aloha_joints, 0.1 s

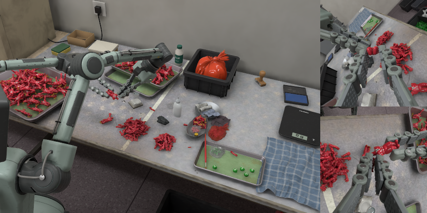R joints 129 5 139 63 -127 -110 -2, 569 -310 165, -19 66 -73, 66 64 40, 5. L joints 108 -1 -126 55 -152 -65 -132, 572 -245 164, -37 -89 -27, -74 45 -49, 20. Torso joints 218. Camera -468 -597 979, 76 10 -64, 14 -99 1
[1.889, -0.021, -2.207, 0.953, -2.659, -1.139, -2.305, 0.17, 2.246, 0.095, 2.422, 1.102, -2.223, -1.925, -0.030, 0.05, 0.218]

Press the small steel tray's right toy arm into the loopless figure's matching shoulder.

[1.889, -0.021, -2.207, 0.953, -2.659, -1.139, -2.306, 0.00, 2.246, 0.103, 2.432, 1.110, -2.214, -1.927, -0.051, 0.00, 0.218]
